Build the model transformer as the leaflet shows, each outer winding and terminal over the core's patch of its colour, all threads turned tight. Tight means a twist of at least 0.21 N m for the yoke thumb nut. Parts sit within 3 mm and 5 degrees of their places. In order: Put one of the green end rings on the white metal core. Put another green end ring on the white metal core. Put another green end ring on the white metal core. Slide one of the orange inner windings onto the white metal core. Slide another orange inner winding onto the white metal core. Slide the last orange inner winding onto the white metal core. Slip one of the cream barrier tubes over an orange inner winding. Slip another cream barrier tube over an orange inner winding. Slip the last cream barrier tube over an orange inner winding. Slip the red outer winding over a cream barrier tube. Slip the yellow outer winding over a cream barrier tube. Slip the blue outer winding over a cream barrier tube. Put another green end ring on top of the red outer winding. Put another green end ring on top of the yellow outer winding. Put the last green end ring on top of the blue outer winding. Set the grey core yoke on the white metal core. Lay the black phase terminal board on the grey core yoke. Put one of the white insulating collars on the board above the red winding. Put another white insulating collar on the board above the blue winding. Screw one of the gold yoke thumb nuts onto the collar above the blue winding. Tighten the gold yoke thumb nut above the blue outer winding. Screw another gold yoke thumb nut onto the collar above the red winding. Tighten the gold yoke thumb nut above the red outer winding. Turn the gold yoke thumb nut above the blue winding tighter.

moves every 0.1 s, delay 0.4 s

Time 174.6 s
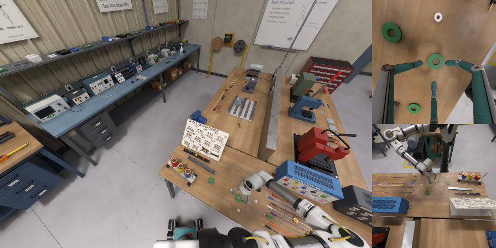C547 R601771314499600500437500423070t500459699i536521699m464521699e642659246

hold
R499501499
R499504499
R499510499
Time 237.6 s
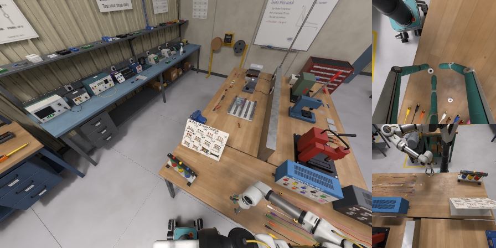C547 R591768294500600500564500577032t500478700i520511700m481511700e642655234

R499500499
hold
hold
hold
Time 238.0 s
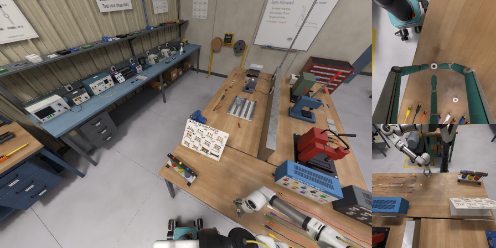C547 R596773291500600500564500577032t500478700i520511700m481511700e641654230

hold
R498499500
R498499501
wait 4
R498502500
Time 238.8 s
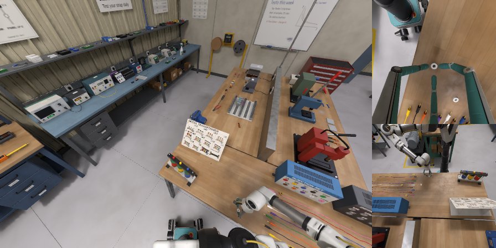C547 R596774291500600500564500577032t500478700i520511700m481511700e641654231

R498505500
R498510499
R498514499
R498515499
R499515499
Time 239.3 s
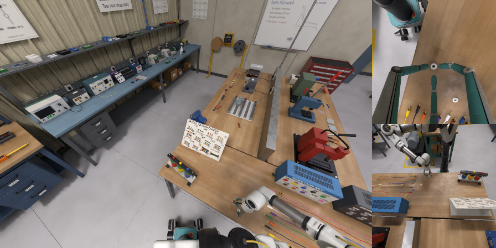C547 R596774291500600500564500577032t500478700i520511700m481511700e642654231

R499511499
R499507499
R499503499
hold
